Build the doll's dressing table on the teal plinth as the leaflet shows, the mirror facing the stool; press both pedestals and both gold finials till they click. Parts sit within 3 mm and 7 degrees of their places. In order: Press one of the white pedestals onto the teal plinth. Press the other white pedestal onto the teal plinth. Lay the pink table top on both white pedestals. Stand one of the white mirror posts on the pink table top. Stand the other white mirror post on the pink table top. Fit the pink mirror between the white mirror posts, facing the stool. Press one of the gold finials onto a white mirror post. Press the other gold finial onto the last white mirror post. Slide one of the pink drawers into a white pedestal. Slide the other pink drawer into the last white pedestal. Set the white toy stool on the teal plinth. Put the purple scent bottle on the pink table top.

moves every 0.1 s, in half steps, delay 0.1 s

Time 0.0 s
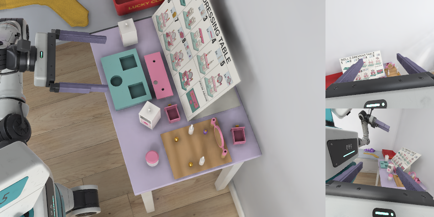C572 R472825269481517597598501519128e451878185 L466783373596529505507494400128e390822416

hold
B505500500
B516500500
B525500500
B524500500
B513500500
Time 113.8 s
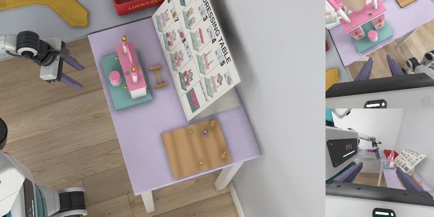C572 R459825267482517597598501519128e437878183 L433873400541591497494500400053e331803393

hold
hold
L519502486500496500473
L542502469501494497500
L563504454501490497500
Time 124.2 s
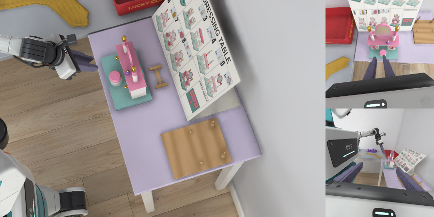C572 R459825267481517597598501519128e438878183 L447847401545586522545499411023e346810405

hold
hold
hold
hold
hold
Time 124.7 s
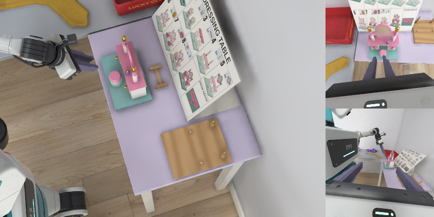C572 R459825267481517597598501519128e438878183 L447847401545586522545499411023e347810405

hold
hold
hold
hold
hold
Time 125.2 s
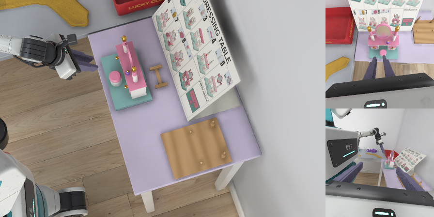C572 R459825267481517597598501519128e438878183 L447847401545586522545499411023e347810405

done
